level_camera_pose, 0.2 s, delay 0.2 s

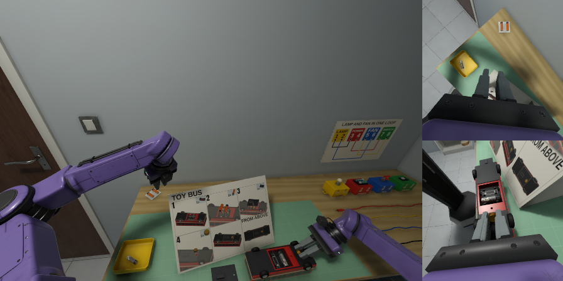R 337 634 306, -74 66 -10, -13 0 99, 16. L -191 411 428, -27 93 27, 72 1 69, 19. Base. Camera 720, 0 47 88, 100 0 0
R584658327426566490487500599016 L452603357473593527572501569019 B500500500

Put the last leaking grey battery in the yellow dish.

R584660327426567490486500599000 L484601347480593532584500555019
